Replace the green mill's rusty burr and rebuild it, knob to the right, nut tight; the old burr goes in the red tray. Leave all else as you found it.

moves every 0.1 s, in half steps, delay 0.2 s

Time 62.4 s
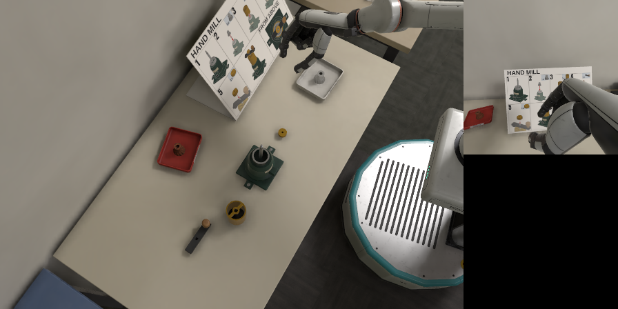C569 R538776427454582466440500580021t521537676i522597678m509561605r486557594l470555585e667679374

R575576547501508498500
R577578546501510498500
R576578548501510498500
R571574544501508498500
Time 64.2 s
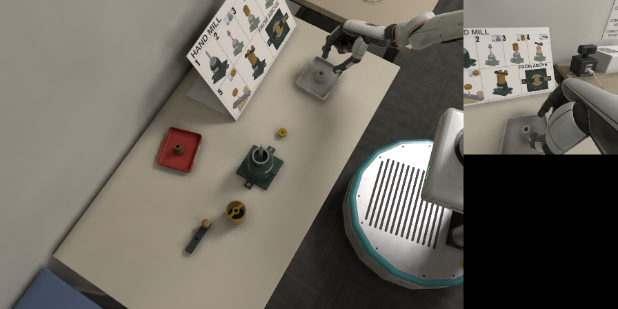C569 R568810446450582472451500587021t521537676i522597678m509561605r486557594l470555585e661680386

hold
R498502499t500502500i499497500
R490512493t500503500i500498500r500500499
R484522489t500499500i500501500r500500499
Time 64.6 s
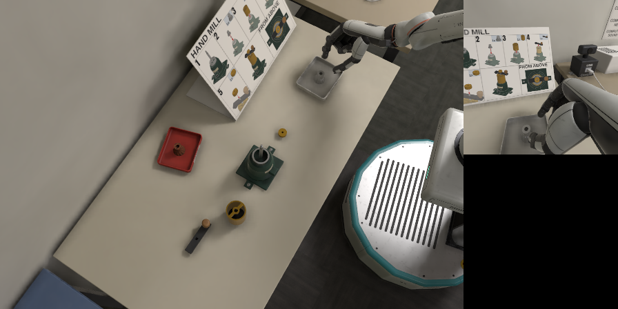C569 R568811446450582472451500587020t521537676i522596678m509561605r486557594l470555585e661681386

R479528488t500501500i500498500
R479530488t500506499i500493499m500501498r500500498l500501498
R482524490t500501500i499498500m500500501r500500501l500501500
R488518492500500500500r500500501
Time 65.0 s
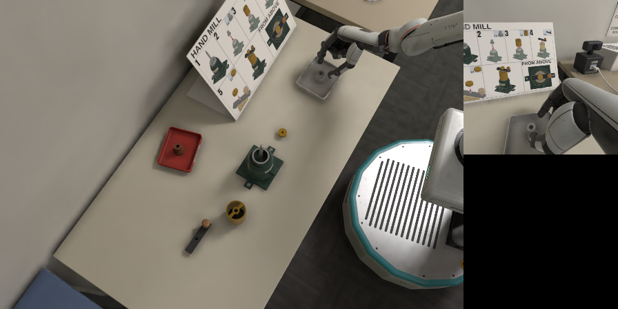C569 R564817444451582472451500587014t522541676i522592678m509562604r486557593l470556584e656682390

R490516493l500500501
R492514494i500501500
hold
hold
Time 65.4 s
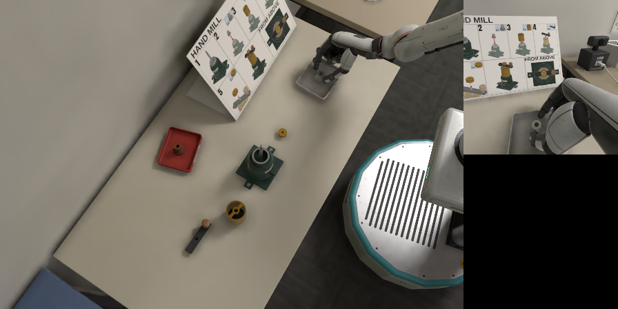C569 R561821442451582472451500587017t521539676i521594678m509561606r486557594l469556584e652684393

hold
hold
Rt500503500i500497500
Rt500504500i500496500
Rt500504500
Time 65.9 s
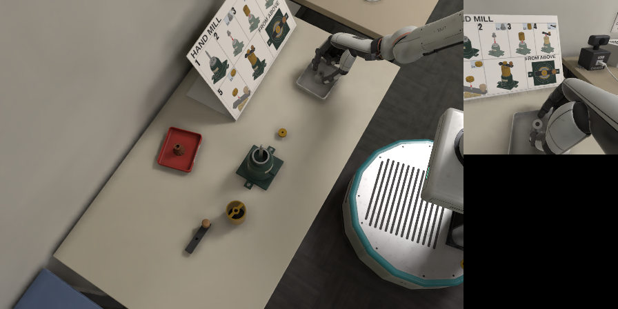C569 R561821443451582472451500587017t521539676i522594678m509561606r486557594l469556584e652684393

Rt500504500i500496500
Rt500499500i500496500
Ri500496500
Ri500495500
